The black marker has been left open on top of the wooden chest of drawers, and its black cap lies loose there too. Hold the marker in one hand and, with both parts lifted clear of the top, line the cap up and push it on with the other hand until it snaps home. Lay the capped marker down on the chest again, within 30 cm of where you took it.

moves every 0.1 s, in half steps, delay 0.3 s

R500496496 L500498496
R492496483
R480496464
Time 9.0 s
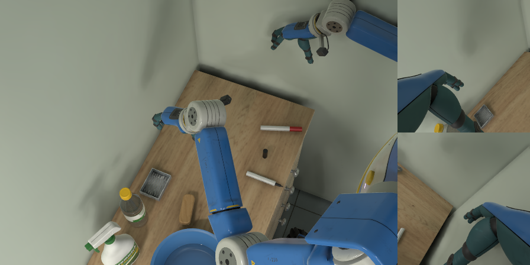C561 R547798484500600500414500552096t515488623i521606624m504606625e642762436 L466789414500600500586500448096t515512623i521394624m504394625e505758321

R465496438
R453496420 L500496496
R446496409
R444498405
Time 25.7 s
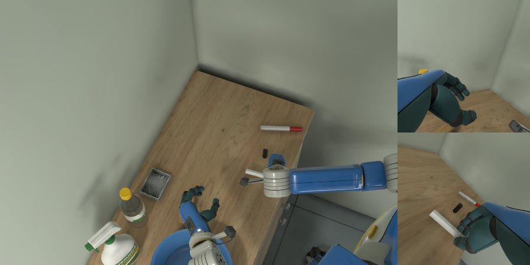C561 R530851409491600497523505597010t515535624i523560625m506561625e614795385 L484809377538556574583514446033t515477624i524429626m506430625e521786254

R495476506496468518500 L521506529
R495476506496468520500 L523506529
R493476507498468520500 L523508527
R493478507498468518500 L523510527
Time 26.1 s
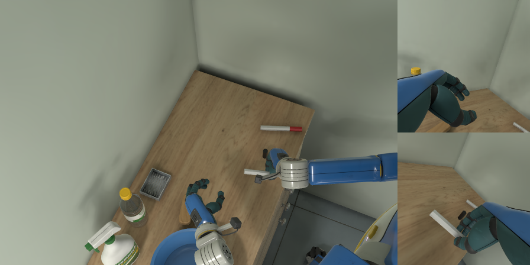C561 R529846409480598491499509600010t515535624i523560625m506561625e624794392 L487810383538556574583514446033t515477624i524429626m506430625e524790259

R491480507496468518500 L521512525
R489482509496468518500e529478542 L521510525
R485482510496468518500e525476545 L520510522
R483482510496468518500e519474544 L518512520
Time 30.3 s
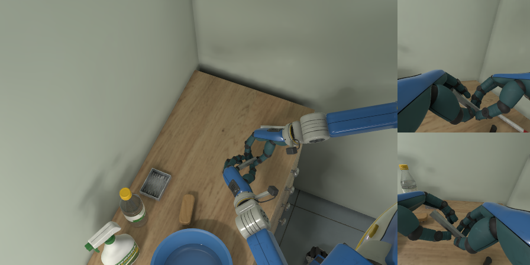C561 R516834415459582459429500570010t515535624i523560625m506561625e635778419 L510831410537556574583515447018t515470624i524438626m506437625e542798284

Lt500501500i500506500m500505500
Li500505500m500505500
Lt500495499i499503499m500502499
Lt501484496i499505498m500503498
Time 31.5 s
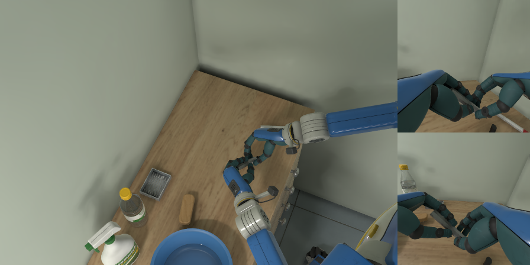C561 R516834415459582459429500570010t515535624i523560625m506561625e635778419 L510831409537556574583516447005t515465624i525446626m506444625e542798284

R500498496498502500500t500502500i500499500m500499500
Rt500499500i500501500m500501500
R500496498500500500500t500497500i500503500m500503500
Rt500495500i500505500m500505500
R502494498t500489500i500511500m500511500 L498494498
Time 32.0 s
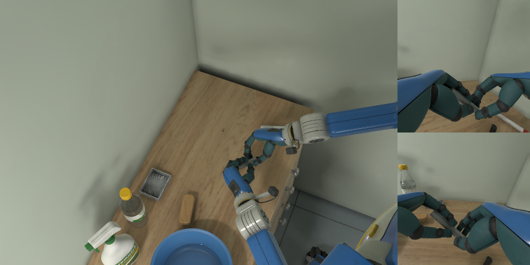C561 R516834415459581459430501571012t515534625i524561626m506562625e635779419 L510831409537556574583516447005t515465624i525446626m506444625e542798283

R508486503i500508500 L491486489
R515478512502498500500i500504500m500504500 L480476478500500498500
R521478527508498497500 L474470467501500492500
R526484533517498494500 L470468462502498482500
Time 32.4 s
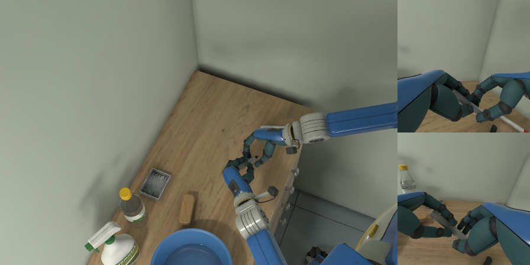C561 R516834415459582459429500571027t515527625i524569626m507569625e635778419 L510830409537556574583516447005t515465624i525446626m506444625e542798283

R524498535525496491500 L476474467503498472500
R521510529531494489500 L481480474502498466500
R515514524533494490500 L484486478502498464500
R516516520531496489500 L486488478504496462500
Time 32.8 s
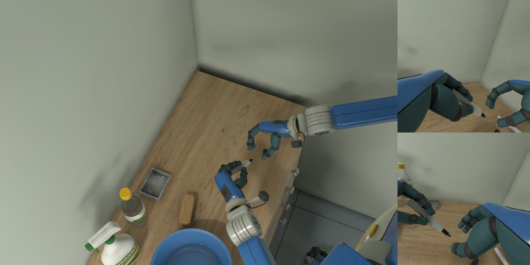C561 R521831422463587467428495569033t515523624i524571626m506571625e639775422 L504824402542551575585507448005t515465624i525446626m506444625e536797277

R514518518531496489500e496506496 L487488476504496462500
R512522515533496490500 L489488477502496464500
R511526513533496490500 L491490477502498464500
R509532509531496489500 L491490477504496462500
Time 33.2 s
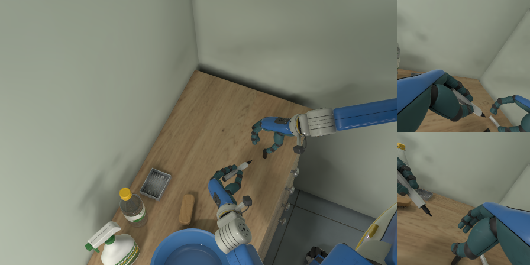C561 R525835428471595487424485564033t515523624i524571626m506571625e639776421 L501821398552536577585485450005t515465624i525446626m506444625e532795273

R506534505527496489500 L491490475504496464500
R502530498521496492500 L491490473502498466500
R500518496513498495500 L493488475501498470500
L494490479503498476500
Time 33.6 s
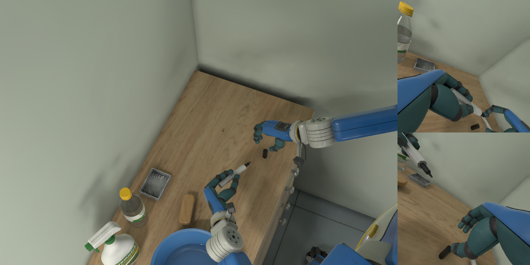C561 R527841431478597506422478558033t515523624i524571626m506571625e638778419 L500819394557521579580466451005t515465624i525446626m506444625e530795270

R502498500 L498494486502498486500t504479492i496513495
L499496494
hold
hold
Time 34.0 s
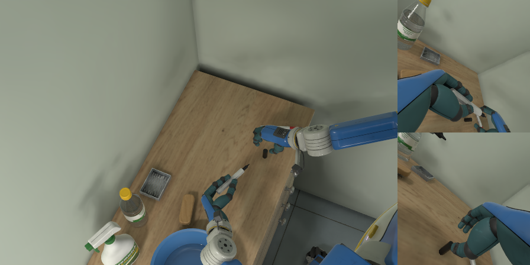C561 R527845431480597514420476555033t515523624i524571626m506571625e637781416 L498817389559508580573451452005t515465624i525446626m506444625e530794267

hold
hold
L504498500
hold
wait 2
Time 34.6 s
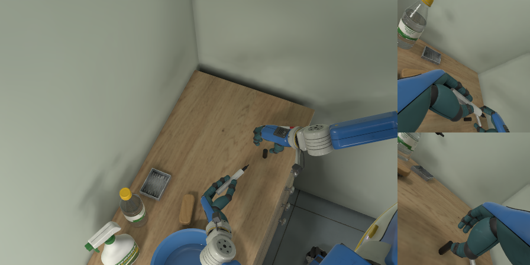C561 R527845431480597514420476555033t515523624i524571626m506571625e637781416 L498817389559508580573451452005t515465624i524446626m505444625e530794267

R502512500 L500496498
R502526502
R502532500
R502532500
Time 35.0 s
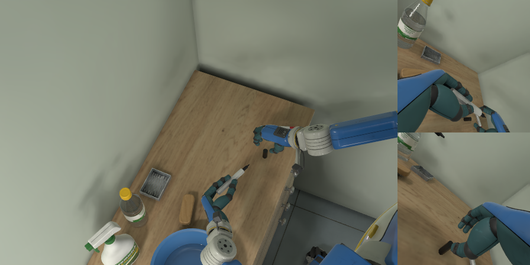C561 R527846432480597514420476555033t515523624i524571626m506571625e637781416 L498817390559508580573451452005t515465624i524446626m505444625e530794267

R502530498
R502526498e491506491
R500514498e492502497
Re496500500
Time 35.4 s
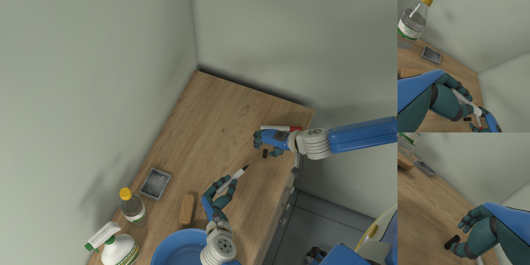C561 R527853432480597513420476555033t515523624i524571626m506571625e635783413 L498817390559508580573451452005t515465624i524446626m505444625e530794267

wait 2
Rt500506500i500494500m500495500
hold
Ri500494500m500495500
Rt500505500i500494500m500495500
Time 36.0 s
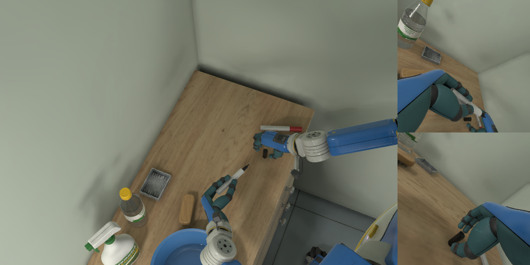C561 R527855432480597513420476555033t515523624i524570626m506571625e634784412 L498817390559508580573451452005t515465624i524446626m505444625e530793267

Rt500504500i500494500m500495500
Rt500504500i500494500m500495500
Rt500505500i500494500m500495500
Rt500505500i500494500m500495500
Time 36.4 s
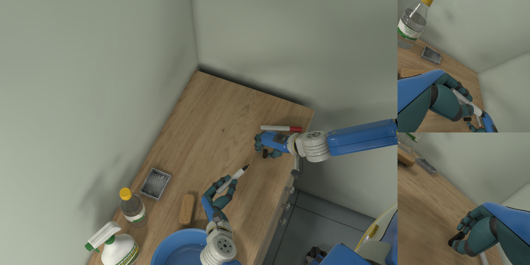C561 R527855432480597513420476555019t515530625i524563626m506564625e634784412 L498817390559508580573451452005t515465624i524446626m505444625e530793267

Rt500503500m500495500
Rt500500499i500499499m500494499
Rt501510497i499494498m500496498
Rt502519493i498491496m499494496
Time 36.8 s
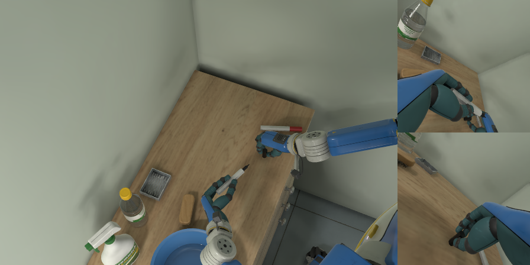C561 R527855432480597513420476555010t515533625i524557626m506559626e634784412 L498817390559508580573451452005t515465624i524446626m505444625e530793267

Rt502520494i498491497
Rt502518494 Lt503479492i496514494m500508496
R500488498m500494497
R500470498i497491496
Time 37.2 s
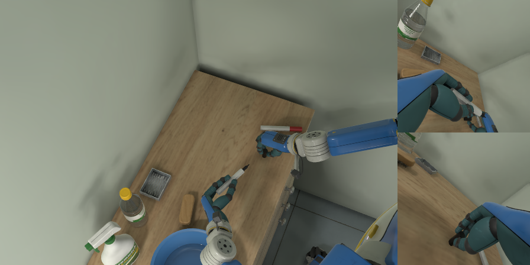C561 R527855432480597513420476555006t515535624i524555626m506557625e634784412 L498817390559508580573451452005t515465624i524446626m505444625e530793267

R502456500496502504500i497490496
R502454500483506508500
R504458500472508513500
R502460500468510514500
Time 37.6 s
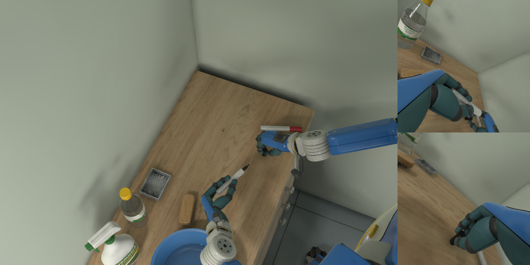C561 R527852432480597513420476556006t515536624i524556626m506557625e636782414 L498817390559508580573451452006t515465624i523445626m506444625e530793267

R504462498466512514500e518478522
R502464496466512514500
R503468494466510514500
R503472492466510514500
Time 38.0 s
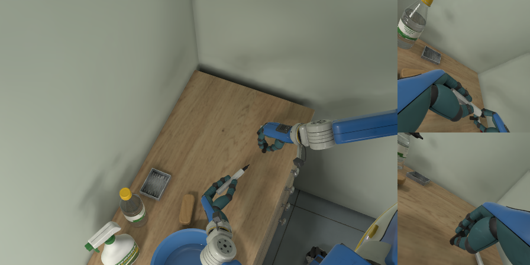C561 R527844431472596496426481565006t515535624i524556626m506557625e640779418 L498817390559508580573451452006t515465624i523445626m506444625e530793267

R503472490466510514500
R503474490466512514500
R501476488466512514500
R501478488466510516500
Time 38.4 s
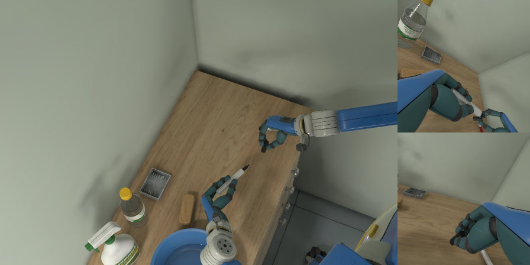C561 R527837430461589475433492574006t515535624i524556626m506557625e644775420 L498817390559508580573451452006t515465624i523445626m506444625e530793267

R502480486466510516500
R504480484466512514500
R502480482468512514500
R502480484468510514500
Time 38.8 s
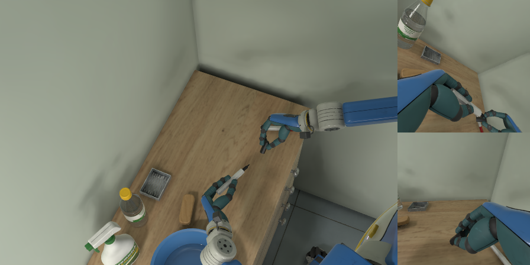C561 R527833427451578460439502579006t515535624i524556626m506557625e646774421 L498817390559508580573451452006t515465624i523445626m506444625e530793267

R500482482466510514500
R498482482466510514500
R498482480466512514500
R496482479466512514500
